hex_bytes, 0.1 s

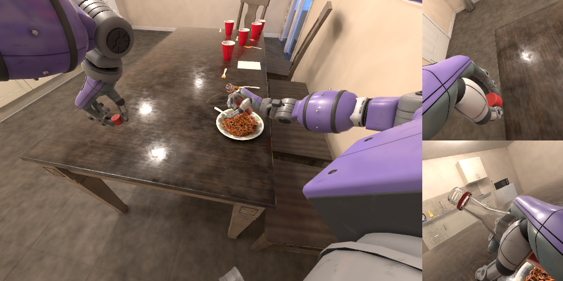R 52 362 497, -91 40 -6, -21 -32 92, 11, tips 13 0 124, 19 29 100, 6 23 79, -7 22 77. L -251 279 324, 15 99 7, 98 -16 12, 19, tips 16 -32 124, 23 -66 125, 6 -67 125, -10 -43 56. Camera 505, 0 75 66, 100 0 0

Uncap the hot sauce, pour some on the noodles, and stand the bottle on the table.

71C86F75D80D78C7BEE9580080080080080080080080080080080080085076C88B82E7F48ACF33800800800800800800800800800800800800
